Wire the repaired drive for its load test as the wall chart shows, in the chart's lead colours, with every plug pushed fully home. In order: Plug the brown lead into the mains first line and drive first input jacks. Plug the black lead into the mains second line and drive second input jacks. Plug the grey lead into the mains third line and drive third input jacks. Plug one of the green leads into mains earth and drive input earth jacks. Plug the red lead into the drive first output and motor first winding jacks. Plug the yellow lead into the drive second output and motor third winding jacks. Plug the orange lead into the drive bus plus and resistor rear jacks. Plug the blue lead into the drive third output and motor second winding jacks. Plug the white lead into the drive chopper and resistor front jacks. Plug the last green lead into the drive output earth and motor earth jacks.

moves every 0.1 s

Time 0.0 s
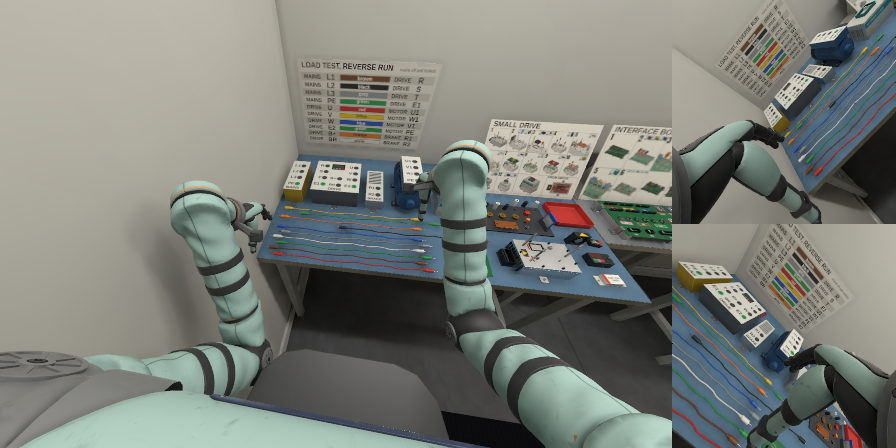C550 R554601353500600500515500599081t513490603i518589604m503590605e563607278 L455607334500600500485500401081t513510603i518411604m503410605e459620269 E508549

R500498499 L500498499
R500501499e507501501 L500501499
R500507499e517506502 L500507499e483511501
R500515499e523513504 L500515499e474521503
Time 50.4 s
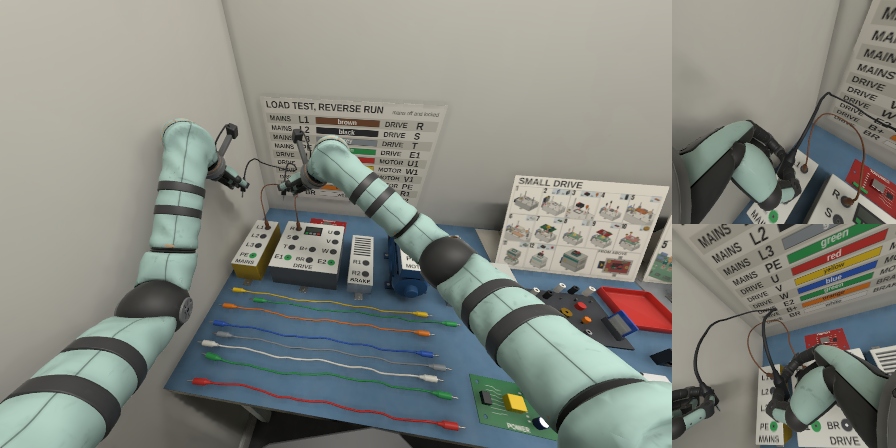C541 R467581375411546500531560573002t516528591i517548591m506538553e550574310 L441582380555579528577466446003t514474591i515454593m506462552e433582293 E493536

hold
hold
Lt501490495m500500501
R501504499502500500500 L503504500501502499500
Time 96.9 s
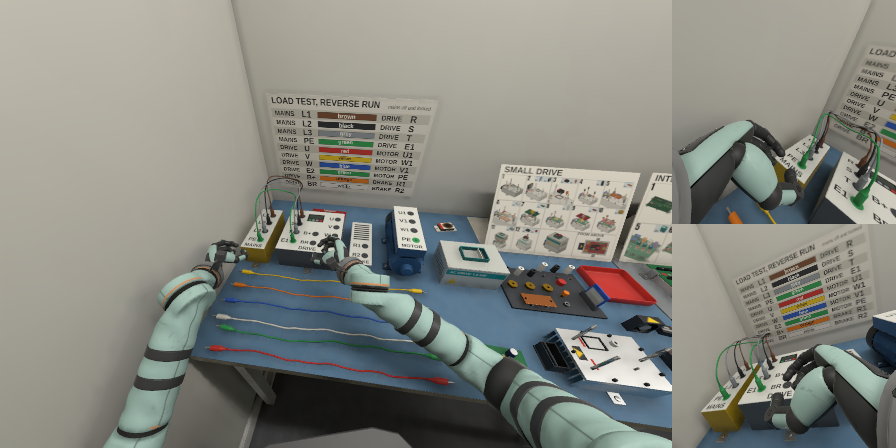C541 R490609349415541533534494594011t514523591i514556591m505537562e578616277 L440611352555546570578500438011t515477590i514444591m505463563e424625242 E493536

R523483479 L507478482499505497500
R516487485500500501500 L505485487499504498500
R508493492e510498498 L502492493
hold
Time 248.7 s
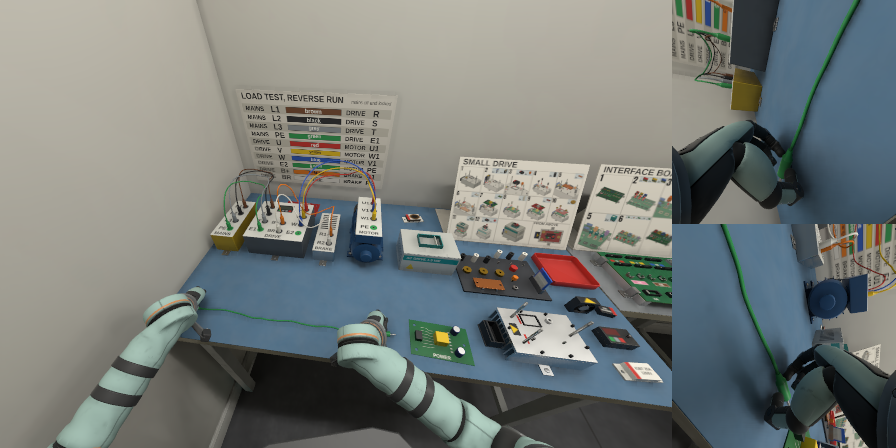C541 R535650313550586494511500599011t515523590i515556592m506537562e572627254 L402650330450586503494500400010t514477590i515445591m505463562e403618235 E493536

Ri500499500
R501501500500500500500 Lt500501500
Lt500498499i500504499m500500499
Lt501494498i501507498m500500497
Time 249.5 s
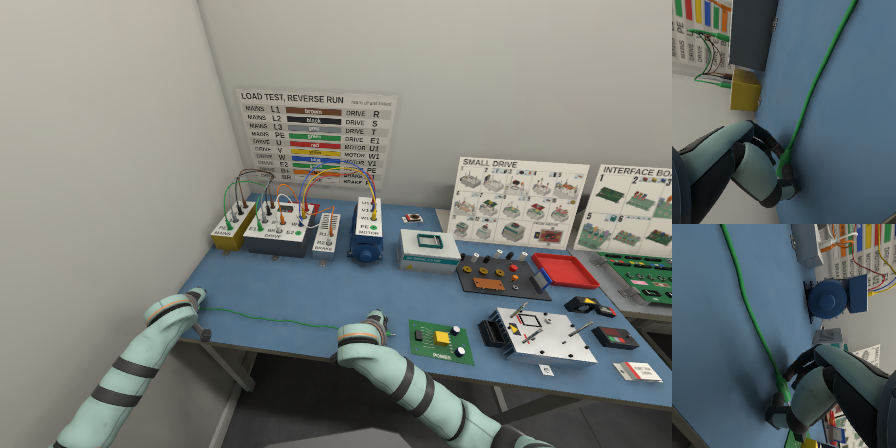C541 R535650313550586494511500599009t514524591i515555592m506537562e573626254 L402650330450586503494500400002t515472589i515450590m505463558e404618235 E493536

Ri501495500 Lt501488494i502511494m500500497
Ri501495500 Lt501487493i502513492
Ri501495501 Lt502487493m500500497
Rt501500499i500498499 Lt502485492i503516491
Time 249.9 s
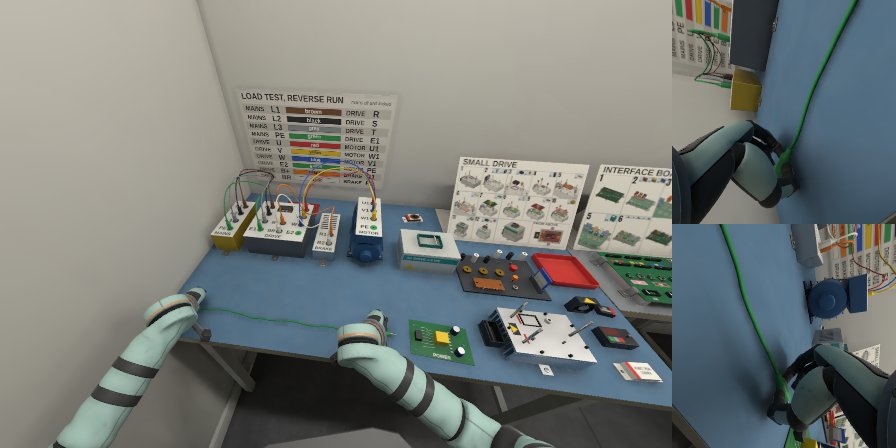C541 R535650313550586494511500599004t514527591i515550592m506537562e573626254 L402650330450586503494500400000t515470588i516450590m506463555e403618235 E493536

Rt502507495i502492495m500500498
R501501498t502514491i503486491m500500497 Lm500499498
Rt502516491i503485491
Rt502516491i503484491m500500497
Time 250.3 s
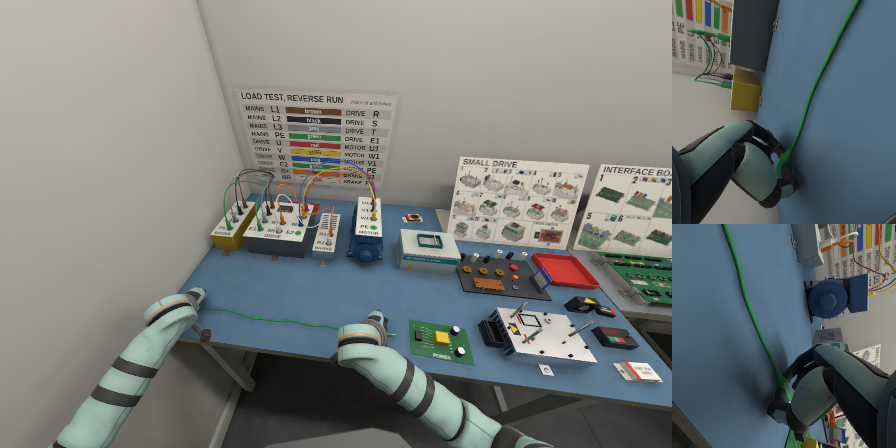C541 R535650313550586494511500599001t515529589i515549590m506537560e573626254 L401650330450586503494500400001t514470589i516450590m505463553e403618235 E493536

Rt502516492m500500497
Ri503484491
R500498499m500500497 L501498499
R500495499 L501495499
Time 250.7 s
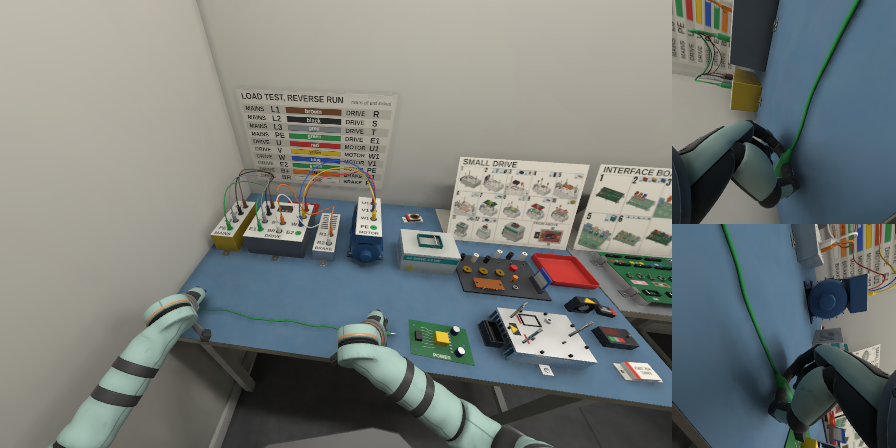C541 R535650313550586494511500599001t514529589i516548591m506537557e572627254 L402650330450586503494500400001t514470589i516451591m505462552e403618235 E493536

R500489499t502514493i503485491m500500498 L501488500t502487493i502515491
R499482499t502510495i502489493m500500498 L502482499t502491496i501511494
R498478499t502506498i501493496m500500498 L503478499t502495498i501507496
R498479499 L504479499
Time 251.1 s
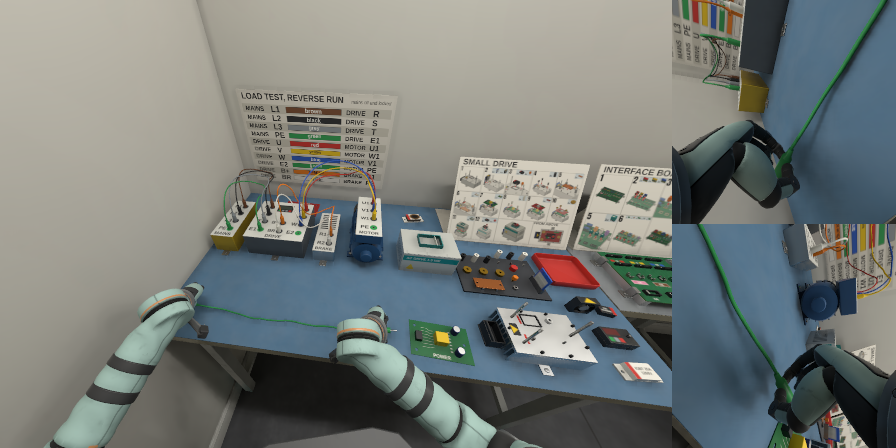C541 R534643313550587494511500599001t514529589i515548591m506537554e568627253 L402644330450586503494500400001t515470589i515451591m505462552e404618235 E493536

R499487500m500501498 L503486499
R500495500t501507497 Li501507496
hold
hold
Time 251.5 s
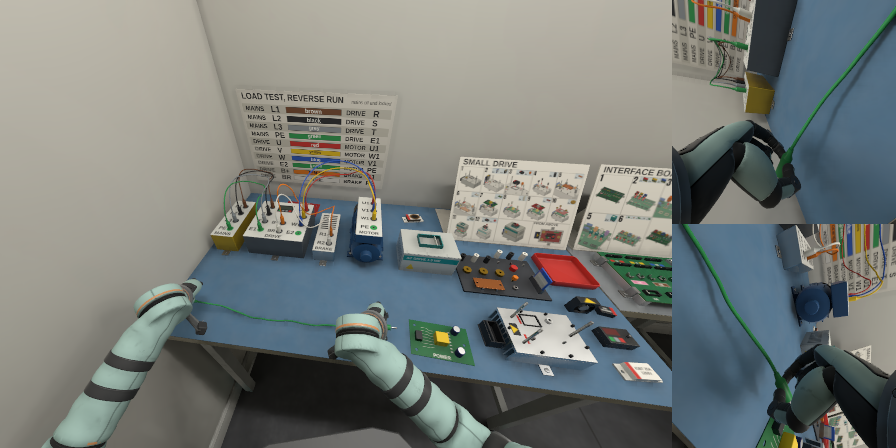C541 R534640313550586494511500599002t515528590i516548591m506538552e566628252 L403640330450586503494500400002t515471589i516451591m505462552e404618236 E493536

hold
hold
hold
hold
R498483504501499502500 L505481501502499498500
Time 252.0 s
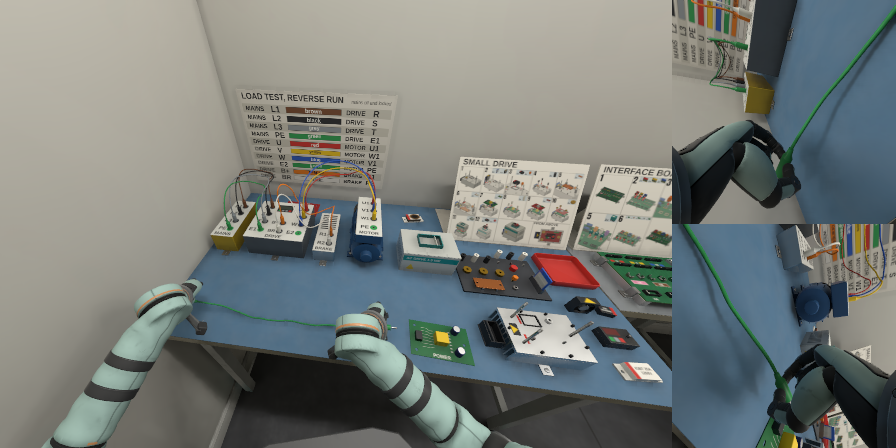C541 R534640313550586494511500599002t515528590i516548591m506538552e566628252 L403640330450586503494500400002t515471590i516451591m505462552e404618236 E493536

R496466509503499505500e486498510 L511463504504499494500
R496457517505501510500e482496516 L520454508505496488500
R497455524507503515500e481494521 L529451513506493482500
R500459528508504518500t501508497i502491495e485492524 L535454517507490479500t501491496i502509495
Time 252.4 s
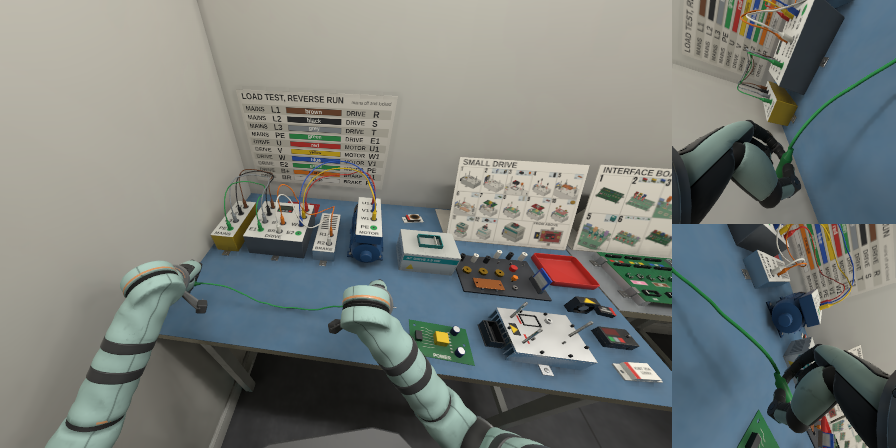C541 R532626319540592499512496599002t515528590i516548591m506538552e559626259 L410625333462592507499507400002t515471590i516451591m505462552e411619246 E493536

R502465531508505520500t501510496i502490494m500500501e492491525 L538459519507488477500t500492497i501508496
R503471531508506521500t501511495i502488492e498491524 L540465519506488477500t500493497i501507496e537495535
R503474530508506521500t502513494i502487491e503491522 L539469519506488477500e523490530
R503476530508507521500t503515492i502485489e505491521 L538472520506487477500i501508495e510486527
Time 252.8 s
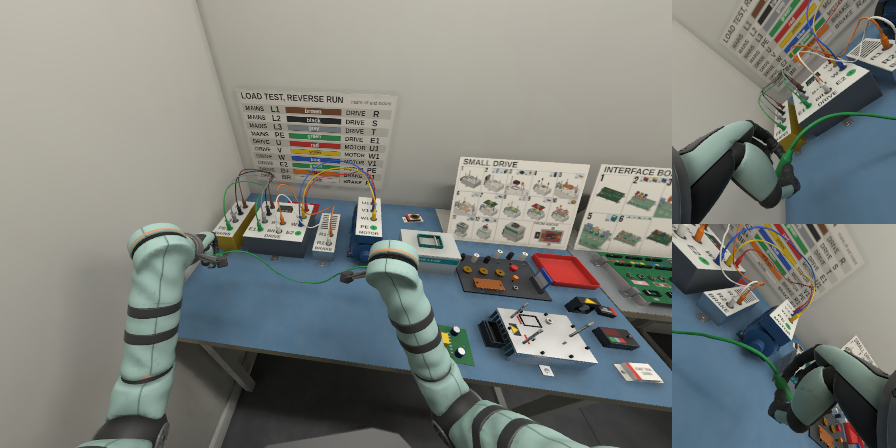C541 R531610335506599508524490597002t514529590i516548591m506538553e555622269 L429607342498599513523513404002t515471590i516451591m505462552e425617261 E493536

R502477531508507522500t503516491i503484488e507490520 L538474522506487477500t502491496i502510494e503484525
R502478532507507523500e514488522 L538476525505487476500t502489495i503511493e500482524
R502478532505508524500e523486524 L537478527505486476500t502487494i503513492e500481524
R502480532503509526500e529484525 L536480529504486477500t502485492i503514490e503481523
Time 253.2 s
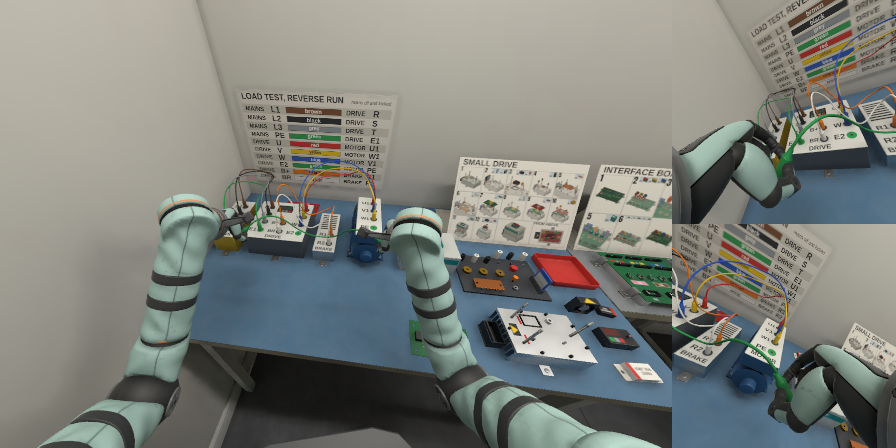C541 R531602348477596517536492593001t514529589i516548591m506538553e561617279 L445598353526594522544509411002t515471589i515451591m505462552e427609272 E493536

R501482532502509527500e525485520 L535483531503487478500t502484491i504516489e506481522
R501484531501508526500e511488515 L533487533503488480500e505479521
R500486529500508526500e500492510 L529491534503489481500t502483491i504517489e507480519
R499488529500509527500 L527496535504489481500e506481517
